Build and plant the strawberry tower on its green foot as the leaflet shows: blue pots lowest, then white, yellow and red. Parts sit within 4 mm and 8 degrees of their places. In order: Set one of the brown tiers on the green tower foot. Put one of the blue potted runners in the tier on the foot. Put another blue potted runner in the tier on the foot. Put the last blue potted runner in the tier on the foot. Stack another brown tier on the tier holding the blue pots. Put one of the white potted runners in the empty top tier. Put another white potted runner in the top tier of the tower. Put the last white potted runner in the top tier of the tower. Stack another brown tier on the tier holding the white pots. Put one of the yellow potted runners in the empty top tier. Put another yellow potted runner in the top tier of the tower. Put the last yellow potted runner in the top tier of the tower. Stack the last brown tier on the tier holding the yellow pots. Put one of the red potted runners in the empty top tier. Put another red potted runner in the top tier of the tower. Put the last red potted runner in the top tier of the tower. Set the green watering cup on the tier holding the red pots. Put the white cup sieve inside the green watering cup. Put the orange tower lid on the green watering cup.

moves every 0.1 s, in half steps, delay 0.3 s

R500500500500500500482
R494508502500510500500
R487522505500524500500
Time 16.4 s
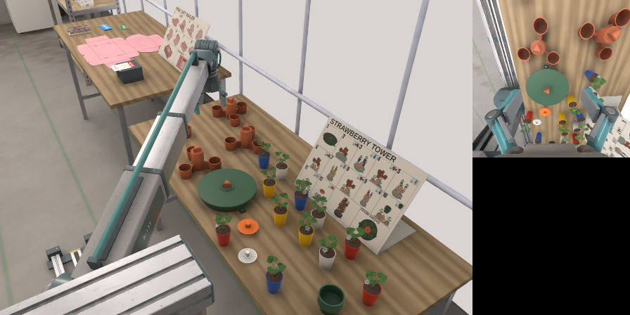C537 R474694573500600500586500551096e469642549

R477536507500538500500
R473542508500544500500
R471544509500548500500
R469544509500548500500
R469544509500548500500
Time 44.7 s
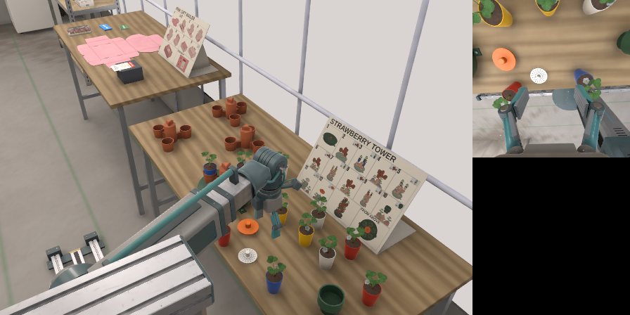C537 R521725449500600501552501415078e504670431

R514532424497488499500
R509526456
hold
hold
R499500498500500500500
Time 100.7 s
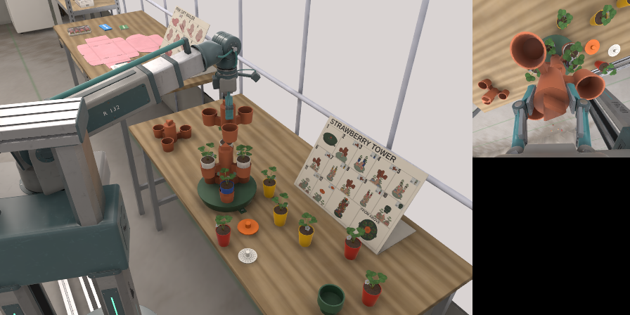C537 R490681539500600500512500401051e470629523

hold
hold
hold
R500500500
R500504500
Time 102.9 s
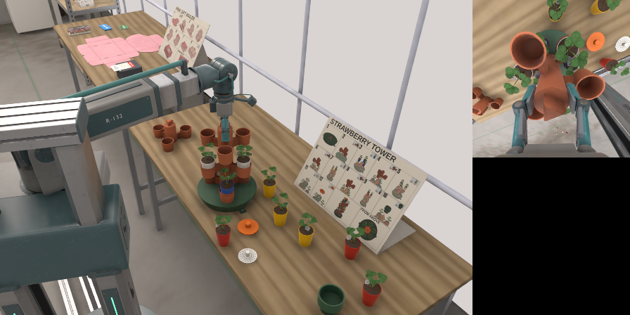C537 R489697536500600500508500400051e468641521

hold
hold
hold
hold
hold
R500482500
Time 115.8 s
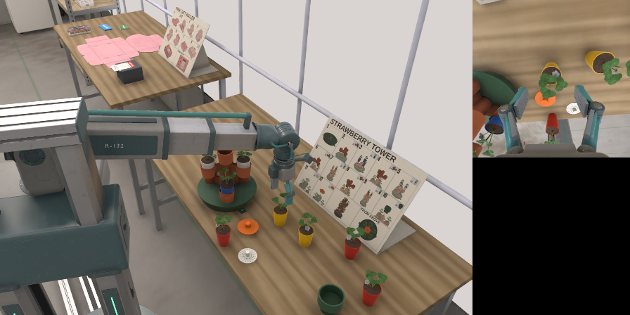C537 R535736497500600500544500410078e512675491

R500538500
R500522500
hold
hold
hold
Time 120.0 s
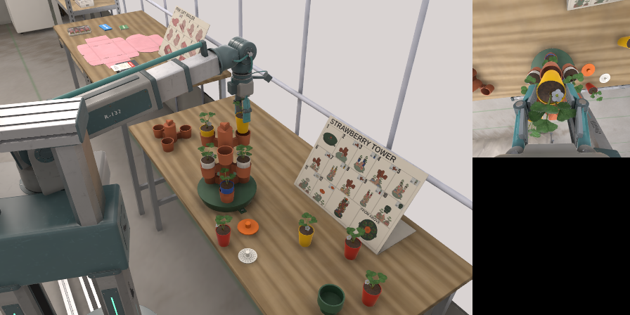C537 R504687545500600499544499410049e483633531

R500522500
R500512500
hold
hold
hold
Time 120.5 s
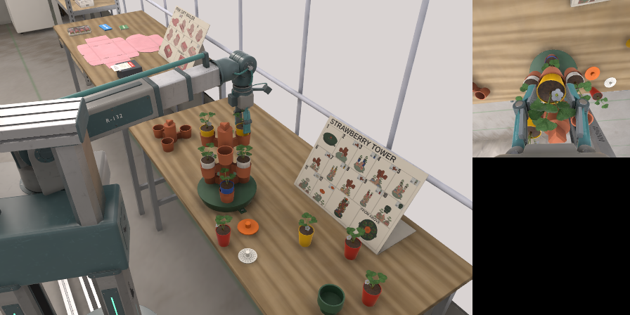C537 R504695546500600500545500411058e483640531

hold
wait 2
R500462500
R500424497
R506390492500506500500
R513384478500512500500
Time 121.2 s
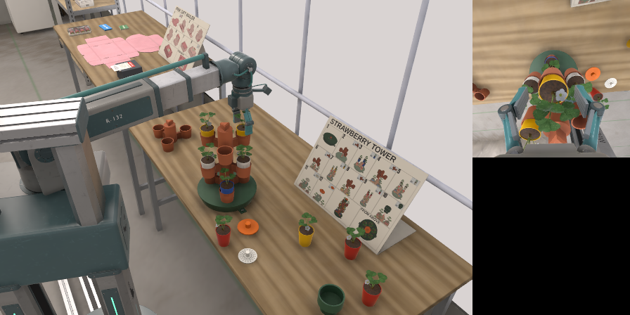C537 R504695546500600500545500411078e483639531

R535410451500522500500
R555448420498532501500
R572486397498538501500
R580512385498540501500
R582524384500542500500
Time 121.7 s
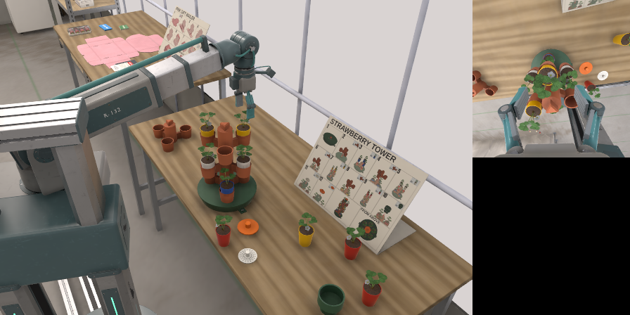C537 R508676540500600501536500407078e487623526

R582530384500542500500
R582532384500542500500
R580532385499542498500
R580532385499542498500
R579534384499540498500
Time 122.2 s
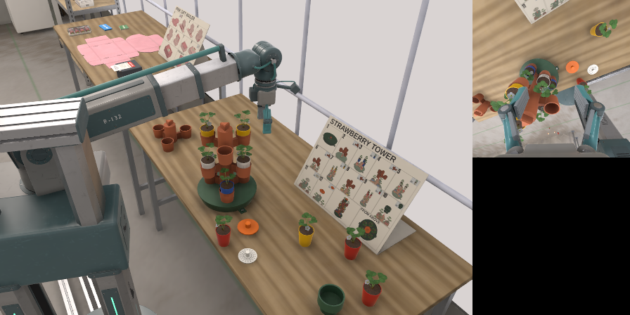C537 R524680517499600501508501400078e501626507

R579538386500540500500
R579544386500540500500
R577554391500542500500
R573564394497542500500
R566580405499542498500
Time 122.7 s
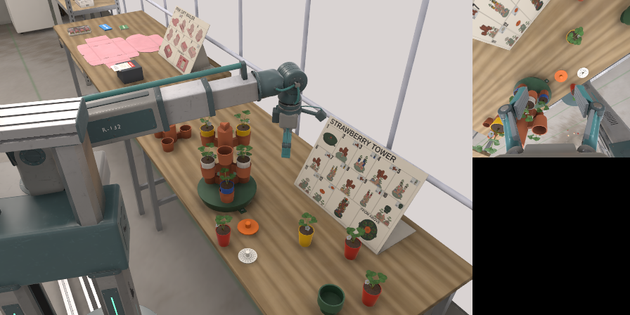C537 R540687494500600501480501402078e516632488

R557596419499542498500
R541614440499542498500
R525626462500540500500
R513632481500540500500
R505628493500536500500
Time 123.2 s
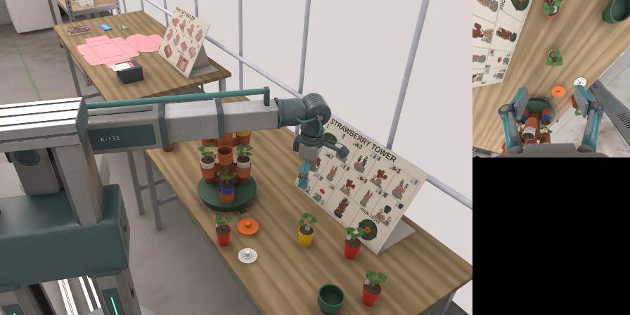C537 R553703476500600501453501412078e528646473

R502612499500528500500
R500588500500520500500
R500556500
hold
hold
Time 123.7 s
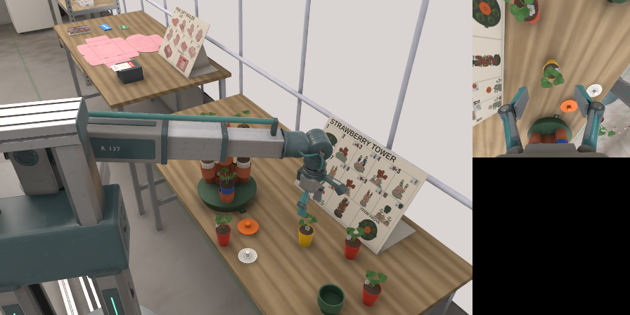C537 R554727474500600501434500425078e530667471

hold
hold
R498528501
R497558500
R497582500
R500586500499500498500
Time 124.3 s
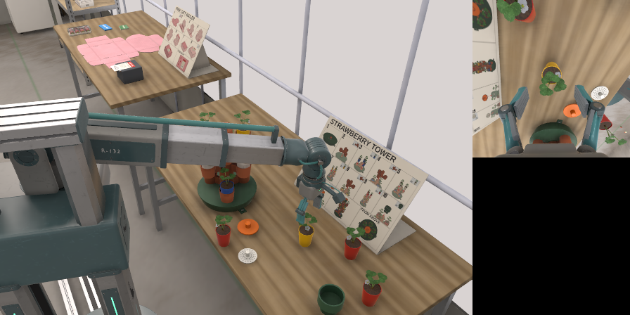C537 R554731474500600501432500426078e530670471

R500574500
R500558500499500498468
R498538501
R498524501
hold
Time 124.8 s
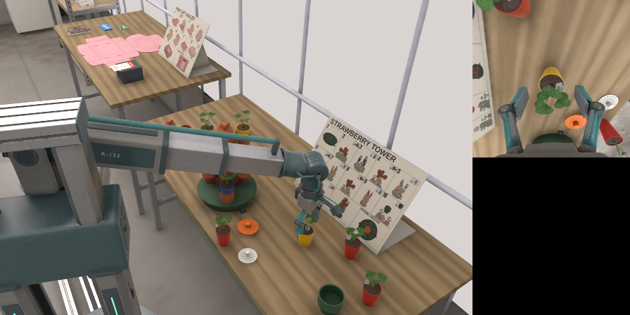C537 R554746474500600500432500426078e530683471

hold
hold
hold
hold
hold
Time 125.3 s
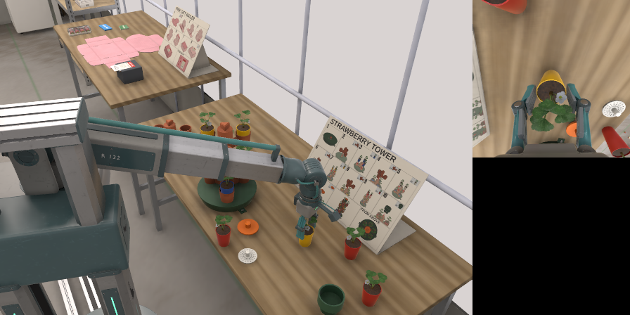C537 R554750474501600500432500426049e530686472

R500478500
R500452500
R500416500500502500500
R499392498500504500500
R500372500
R496364501500506500500
R485362510
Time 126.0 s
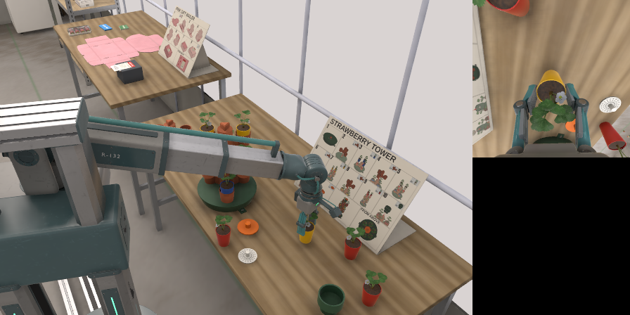C537 R554742474501600500432500427049e529677472

R470366521501506502500
R448378535
R432390546498504501500
R415404558498504501500
R405416564500506500500
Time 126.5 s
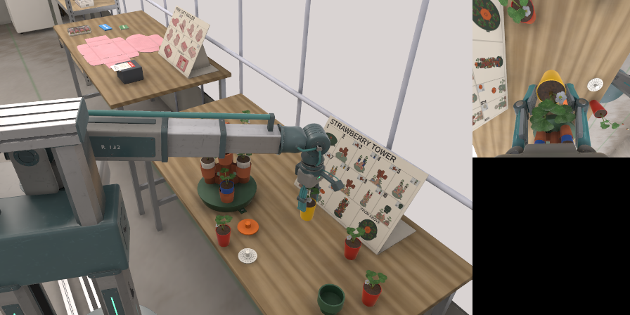C537 R551715476500600500430500429049e525654473

R397428568
R394436571500506500500
R391442573
R390446575500506500500
R387448574
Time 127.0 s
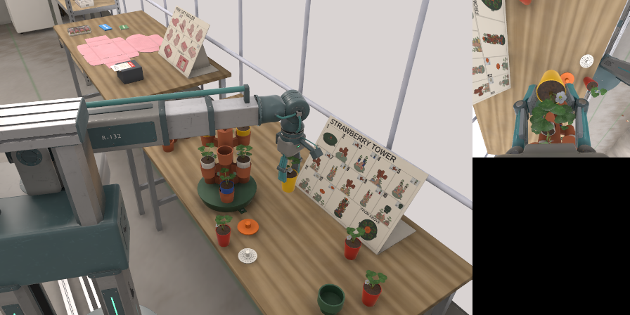C537 R534697487500600500427500431049e507640484

R387450574501506502500
R388450576
R388454576501506502500
R390460575
R396472569501504502500
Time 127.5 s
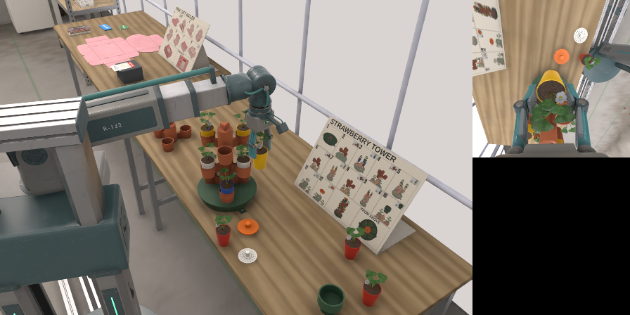C537 R512686502501600500425500434049e486631495

R417494557
R439514543
R466518525500502500500
R484514512
hold
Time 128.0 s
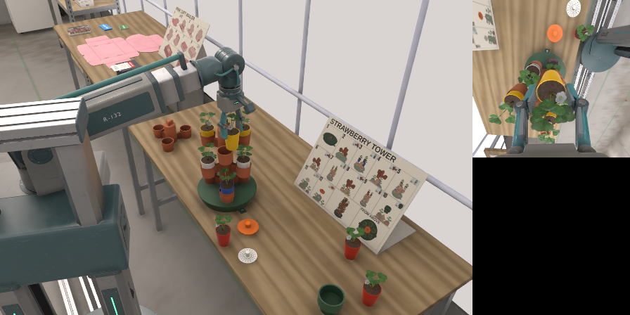C537 R492680516500600500423500436049e469628505

hold
hold
hold
R500524500
R500548500
